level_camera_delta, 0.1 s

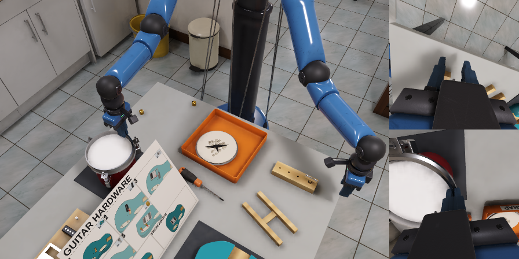R -293 948 755, 0 100 -1, 48 1 88, 3. L 466 1008 546, 0 100 0, -37 0 -93, 34. Base. Camera 1100, -3 78 63, 100 3 0

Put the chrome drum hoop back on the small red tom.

R500501501499500500497 L500500500 B500500500
